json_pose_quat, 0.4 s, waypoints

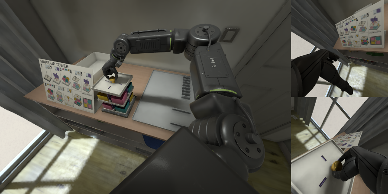R 571 -169 243, -1 -2 -100, 72 70 -2, 15, tips 13 21 104, 13 59 105, 6 37 59, -8 34 53, -17 33 48. L 504 264 306, 0 0 -100, -100 0 0, 81, tips 13 10 103, 18 -89 104, 3 -90 105, -11 -90 102, -24 -88 86. Base. Head -38 49. Camera 115 -48 584, 52 -40 -75, -61 -79 0
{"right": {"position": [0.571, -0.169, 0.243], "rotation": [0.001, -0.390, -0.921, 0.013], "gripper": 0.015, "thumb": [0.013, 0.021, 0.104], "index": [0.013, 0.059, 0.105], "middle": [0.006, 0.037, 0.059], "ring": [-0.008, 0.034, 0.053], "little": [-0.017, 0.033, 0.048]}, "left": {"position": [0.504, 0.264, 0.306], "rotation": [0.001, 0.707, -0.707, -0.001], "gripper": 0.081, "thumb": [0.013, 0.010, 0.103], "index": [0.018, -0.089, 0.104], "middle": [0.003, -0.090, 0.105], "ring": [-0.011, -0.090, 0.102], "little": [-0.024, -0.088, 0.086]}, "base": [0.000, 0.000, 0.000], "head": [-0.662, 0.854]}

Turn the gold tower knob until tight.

{"right": {"position": [0.572, -0.168, 0.244], "rotation": [0.001, -0.780, -0.625, 0.001], "gripper": 0.000, "thumb": [0.014, 0.036, 0.100], "index": [0.015, 0.041, 0.100], "middle": [0.006, 0.037, 0.055], "ring": [-0.008, 0.034, 0.051], "little": [-0.017, 0.033, 0.045]}, "left": {"position": [0.504, 0.264, 0.305]}, "head": [-0.660, 0.853]}
